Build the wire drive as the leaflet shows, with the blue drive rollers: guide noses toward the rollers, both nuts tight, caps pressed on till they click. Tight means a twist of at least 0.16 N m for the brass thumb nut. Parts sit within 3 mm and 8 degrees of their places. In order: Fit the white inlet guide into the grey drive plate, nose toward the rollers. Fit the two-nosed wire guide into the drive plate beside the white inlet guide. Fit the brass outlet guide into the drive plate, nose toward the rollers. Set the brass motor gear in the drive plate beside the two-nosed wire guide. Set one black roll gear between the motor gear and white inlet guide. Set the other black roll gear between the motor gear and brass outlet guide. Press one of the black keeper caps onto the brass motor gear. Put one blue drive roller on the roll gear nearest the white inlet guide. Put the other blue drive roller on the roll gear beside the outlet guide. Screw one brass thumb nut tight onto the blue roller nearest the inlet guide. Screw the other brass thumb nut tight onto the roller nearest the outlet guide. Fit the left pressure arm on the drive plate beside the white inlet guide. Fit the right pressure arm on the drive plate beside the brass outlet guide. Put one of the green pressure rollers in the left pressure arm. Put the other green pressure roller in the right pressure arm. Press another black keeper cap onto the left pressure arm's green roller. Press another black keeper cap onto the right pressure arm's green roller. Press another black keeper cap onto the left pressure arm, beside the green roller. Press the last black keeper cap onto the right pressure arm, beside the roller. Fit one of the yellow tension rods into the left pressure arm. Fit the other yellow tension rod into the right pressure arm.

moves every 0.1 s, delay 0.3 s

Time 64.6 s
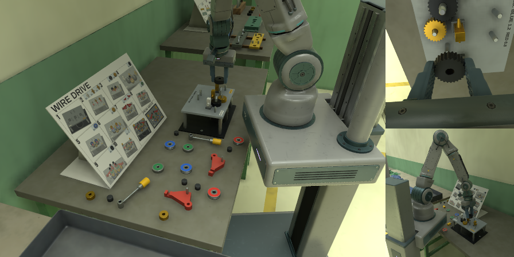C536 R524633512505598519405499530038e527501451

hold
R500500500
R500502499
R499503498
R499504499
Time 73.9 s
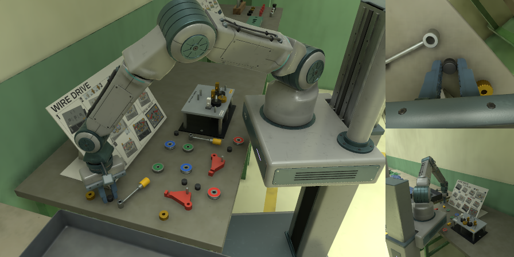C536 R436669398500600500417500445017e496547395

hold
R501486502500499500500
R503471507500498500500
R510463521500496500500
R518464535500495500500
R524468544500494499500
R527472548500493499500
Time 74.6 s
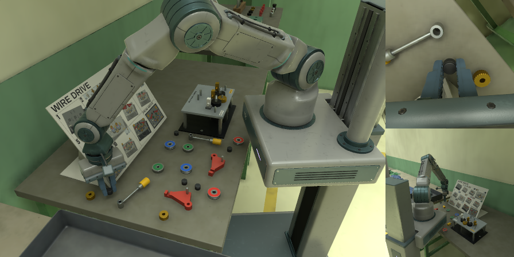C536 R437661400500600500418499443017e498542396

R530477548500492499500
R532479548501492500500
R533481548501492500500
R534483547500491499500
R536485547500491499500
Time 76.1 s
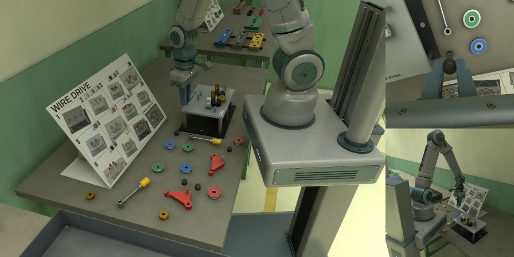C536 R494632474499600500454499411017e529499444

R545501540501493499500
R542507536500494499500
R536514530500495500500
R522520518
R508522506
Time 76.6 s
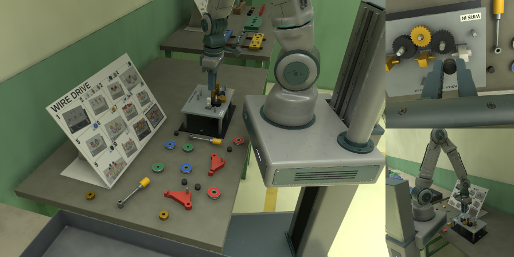C536 R518631497499600500467500406017e540496457

R500514500
hold
hold
R500500500
R500502500
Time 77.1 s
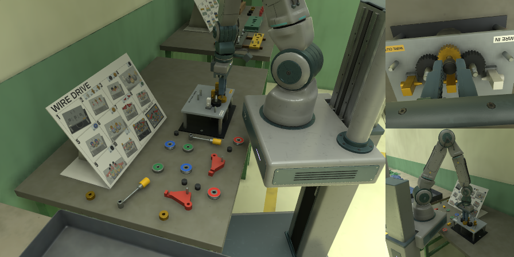C536 R526639503500600500470500405017e538500469

R501504500
R501504500
R499504501
R499505501
R500506500
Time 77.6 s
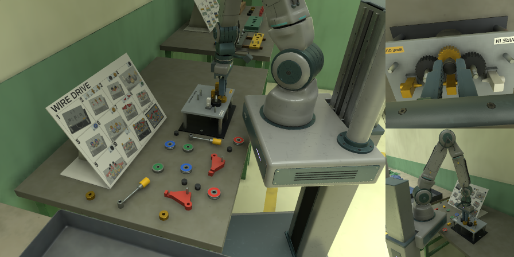C536 R526640503499600500470500405017e537501470

R500506500
R500505500
R500505500
R500507500
R500500500
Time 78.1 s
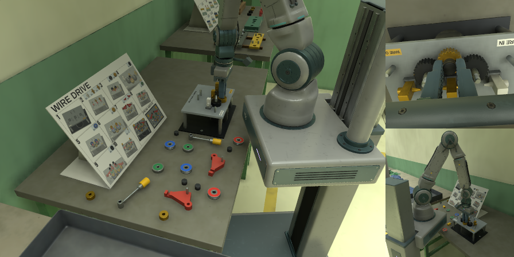C536 R526643503499600500470500405017e536502473

hold
hold
hold
hold
hold
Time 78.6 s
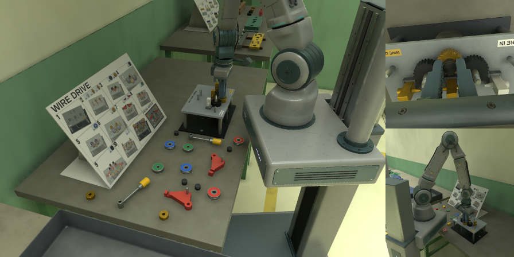C536 R526643503500600500470500405017e536503473

R500500500500500500515
R500500500500500500505
hold
hold
hold
hold
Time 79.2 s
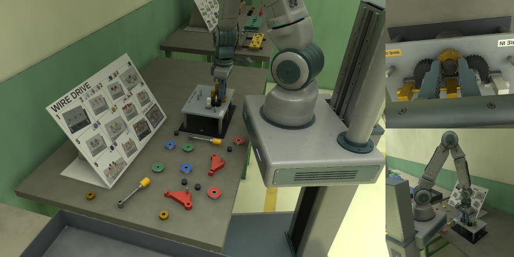C536 R526643503499600501470500405022e536503474

R500487500
R498475498500499500500
R488470489500496500500
R477473480500492499500
R467483470500488499500
R463493461500486500500
R463500455500484500500
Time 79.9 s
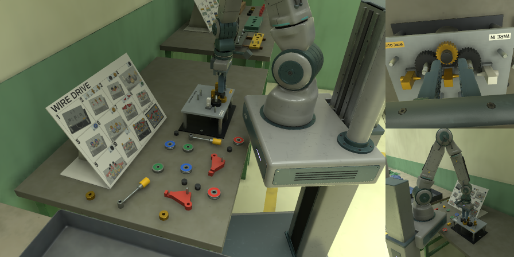C536 R524635501499600500472500404022e540498464

R466504452499483500500
R470508450499482500500
R474511448500481500500
R479513446500481500500
R482515446499481500500
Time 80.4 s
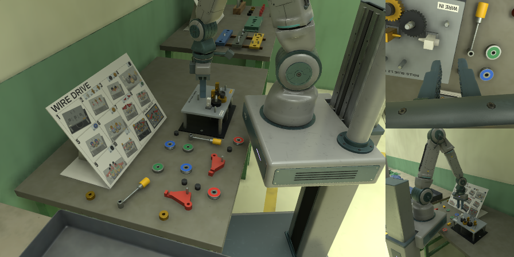C536 R505631480500600500499500400022e538496451

R486519447499482500500
R490522447499483500500
R495527448499484500500
R498530453499486501500
R500530467499489501500
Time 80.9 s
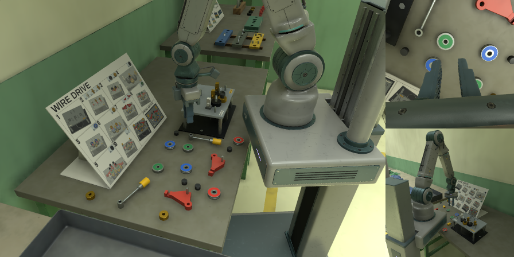C536 R494639451501600501534500406022e528500441

R502526482500493500500
R502515493500497500500
R500505498
hold
R500500501
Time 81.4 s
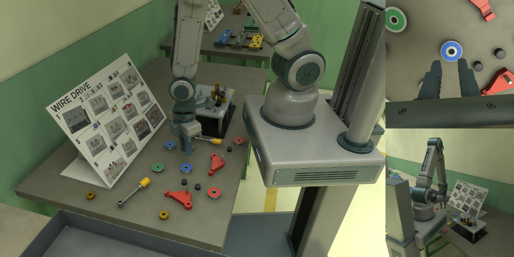C536 R492654430501600501555500416022e513510430

hold
hold
hold
R501500501
hold
hold
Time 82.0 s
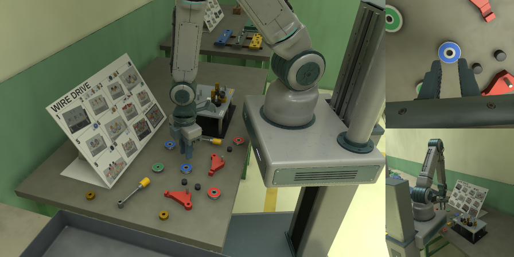C536 R492655429500600500555500417022e512511430

hold
R499507499500500500533
R499515499
R499518500
R499518500
R499518500
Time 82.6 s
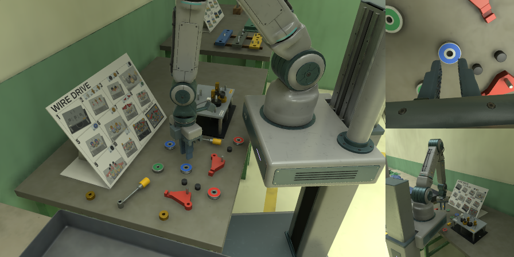C536 R492656429500600500555500417034e510512430

R500518500
R500516500
R500513500
R500507500
hold
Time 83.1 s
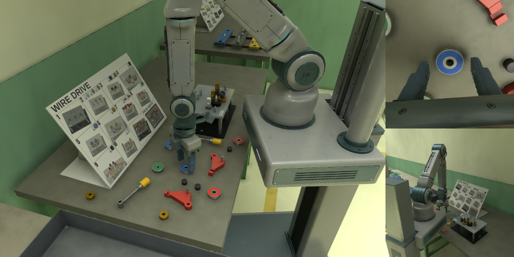C536 R492667429501600500555500417055e501521430

hold
R500500500499500500460
R500500500499500500460
R500500500500500500460
R500500500500500500490
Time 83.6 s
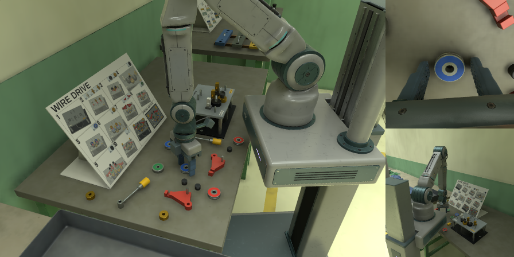C536 R492670429500600500555500417055e498524430

R500500500500500500490
R500500500500500500490
hold
hold
hold
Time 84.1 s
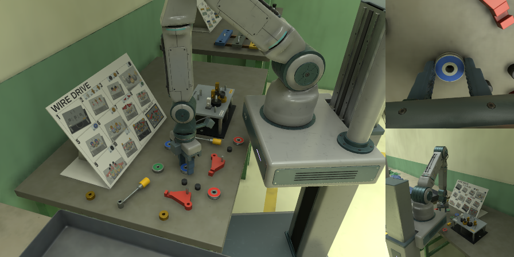C536 R492670429500600500555499417038e498524431

hold
R500485502500499500500
R499470506500497500500
R498460519500494500500
R497457534500491500500
R499459544500488500500
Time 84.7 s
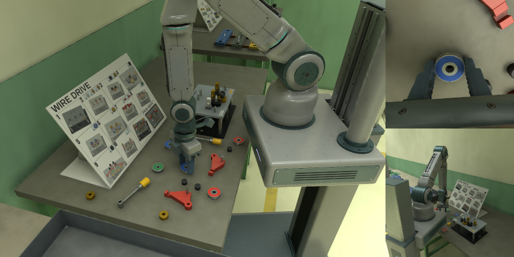C536 R492668429500600500556500417038e500522431

R503464549500486500500
R507469552501486500500e535479531
R512472553501485500500e535482527
R517475553500484500500e536485525
R521477553500485500500e536488523
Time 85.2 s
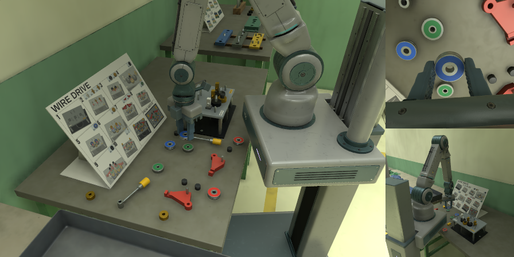C536 R492645451500600500572500431038e524502449

R527481551501485500500
R531485549501485500500
R536491547500487500500
R538498543500488500500
R531509530501491500500
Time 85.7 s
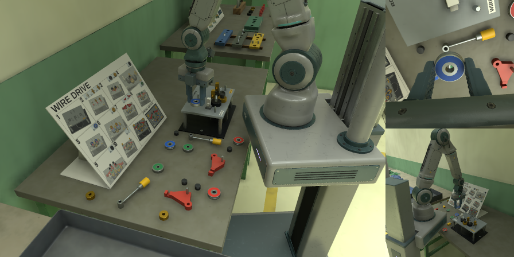C536 R502633477499600501588501452038e540497459

R520516517501495500500
R509512507
R502504502500499500500
hold
hold
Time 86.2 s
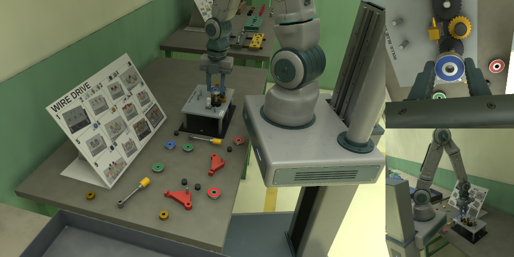C536 R519634496499600501595501469038e548497469

R500500500
hold
R500501500
R500503500
R500505500
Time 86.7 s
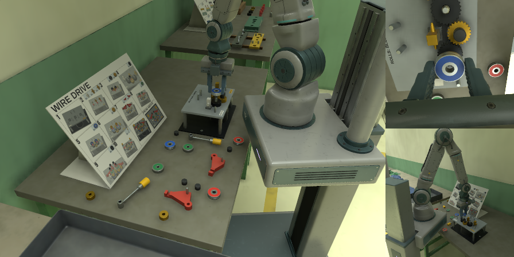C536 R520636496499600501595501470038e547497470

R500505500
R500504499
R500504500
R500504500
R500504500
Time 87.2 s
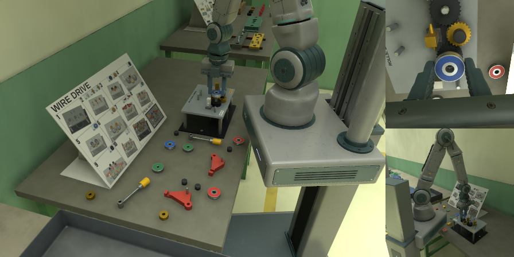C536 R520638496499600501595501470038e546498472

R500504500
R500505500
R500505500
R500504500
R500504500
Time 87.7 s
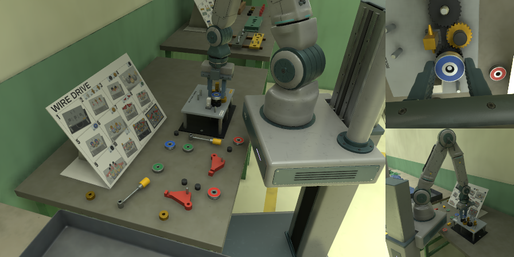C536 R520640496499600501595501470038e544500474

R500504500
R500504500
R500505500
R500504500
R500500500
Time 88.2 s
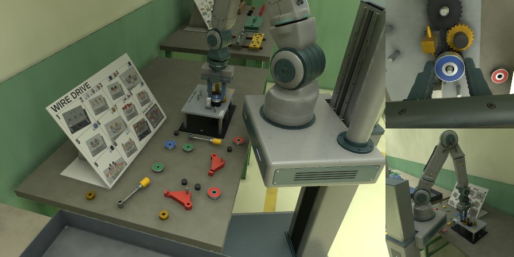C536 R520643496499600501595501470038e541501476

hold
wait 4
R500500500500500500514
R500500500500500500506
hold
hold
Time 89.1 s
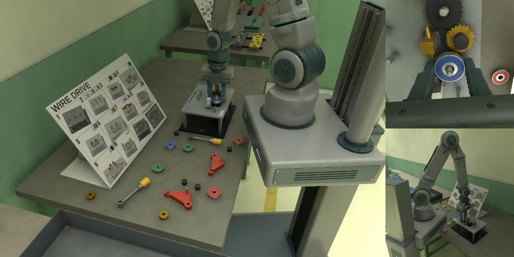C536 R520644496499600501595501470038e541502477

hold
hold
R500487500
R498474499
R490469491500503500500
R479472482500505500500
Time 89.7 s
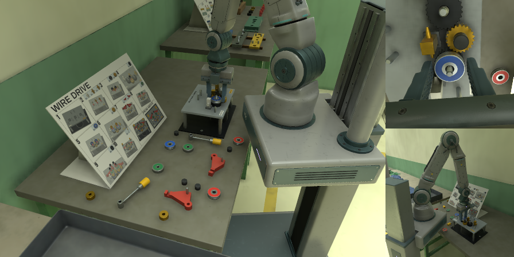C536 R520643496499600501595501470044e541502477

R466484472500508499500
R458497465500510499500
R455508462499511500500
R456515462499512500500
R458521464500512500500
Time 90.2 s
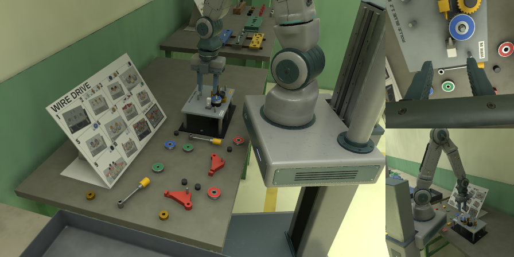C536 R509630487500600501592501461044e546496463

R458526465500512500500
R462532468499511500500
R467536472499510500500
R478535481500508501500
R489530490500505501500
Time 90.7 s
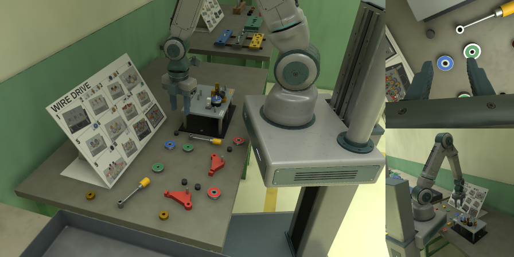C536 R485641467501600501581500442044e525503457

R497517496
R499505500
R500500500
hold
R500502500500500500510
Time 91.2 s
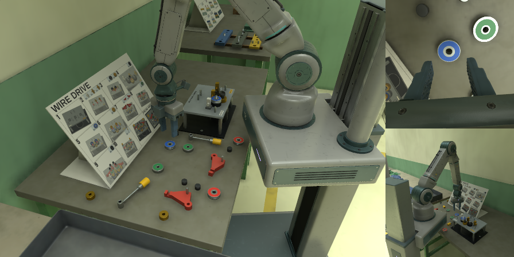C536 R476656460500600500575500434044e507515454

R500510501
R500520501
R500526500
R500527500
R500522500
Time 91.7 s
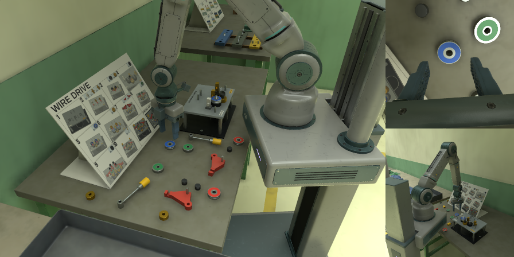C536 R476659460500600500575500434054e506516455

R500515500
R500507500
hold
hold
R500500500500500500460
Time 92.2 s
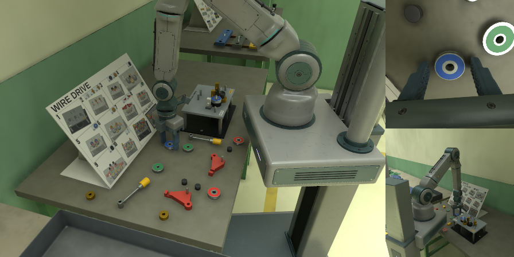C536 R476670460500600500575500434054e497526456

R500500500500500500460
R500500500500500500461
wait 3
R500487500
R501473501500499500500
R505459505500497500500
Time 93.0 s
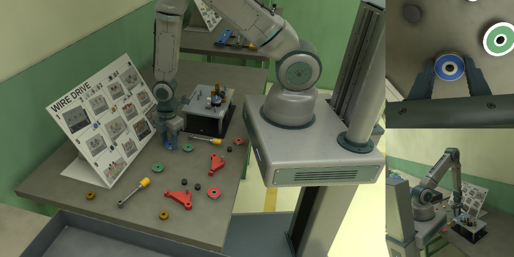C536 R476670460500600500575500434039e497526456

R509450510500495500500
R515449517500494500500
R521454523500493500500
R525460528500492500500e546473508
R529465532500492499500
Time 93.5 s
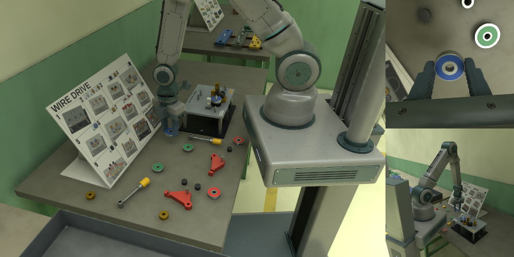C536 R478654462500600500578500437039e510513456

R533472535500492499500
R535477538500492500500
R536482540500491500500
R537487541500491500500
R537493541500492500500
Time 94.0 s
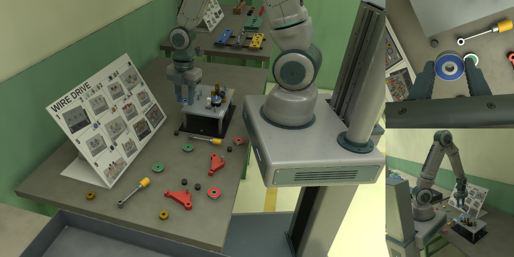C536 R493633478500600500586500449039e535499461

R538498542500493500500
R537506541500493500500
R534513537500494500500
R524519526501496500500
R513521514501497499500
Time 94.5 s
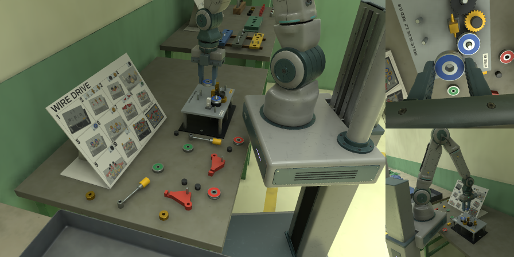C536 R514627500499600500593501463039e550496466

R505514505
hold
hold
hold
hold
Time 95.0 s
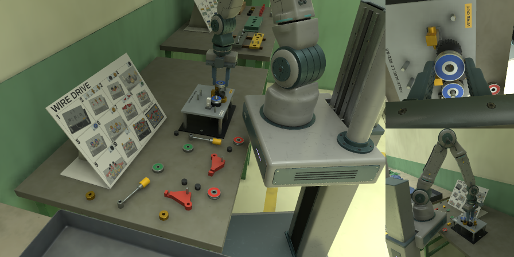C536 R525636512500600500595500470039e549500478

hold
R500501500
R499503500
R499505501
R499505500
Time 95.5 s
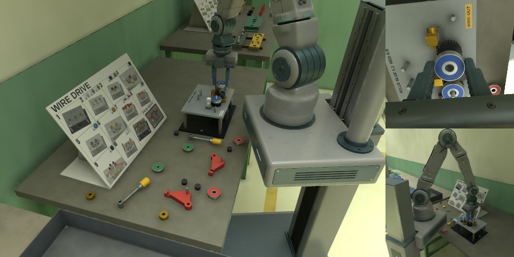C536 R525636512500600500595500470039e549500478

R499504499
R500504499
R500505500500500501500
R500504500
R500504500
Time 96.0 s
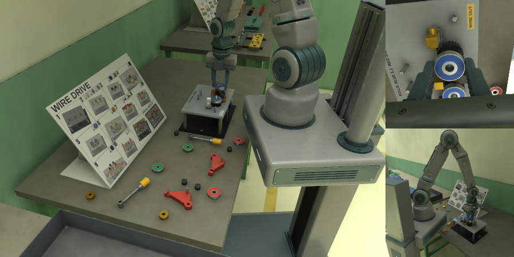C536 R525638512500600500595500470039e548501480

R500504500
R500504500
R500505500
R499505500
R499505500
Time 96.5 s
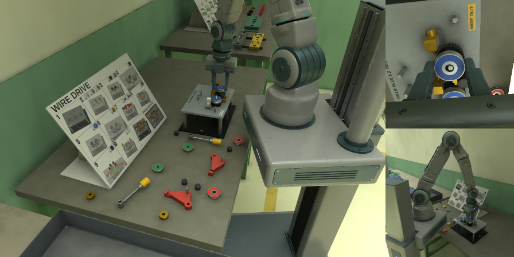C536 R525641512499600500595501470039e547502482

R499504500
R499504500
R499505500
hold
R499500500
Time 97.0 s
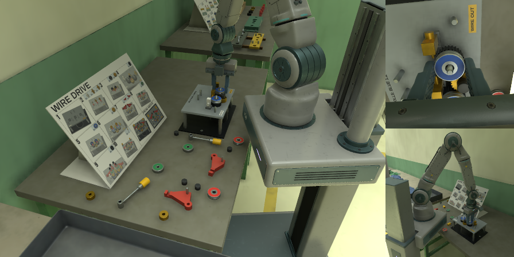C536 R525644512500600500595500470039e545504485

hold
hold
hold
hold
hold
R499500500500500500514
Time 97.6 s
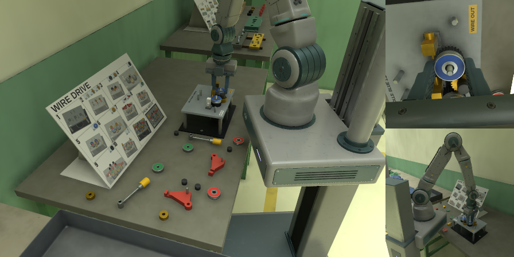C536 R525644512500600500595500470039e545504485

R499500500500500500506
hold
hold
R500500500
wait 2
R500487500
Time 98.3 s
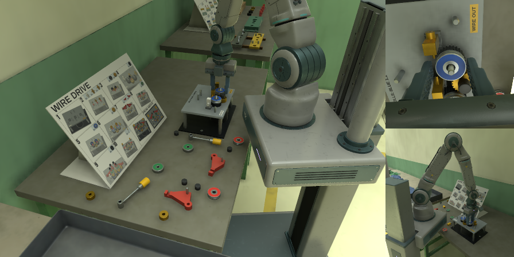C536 R525644512500600500595500470045e545504485

R499472499
R495459495
R487453491500501500500
R476454484
R466458476500501500500
R459465470
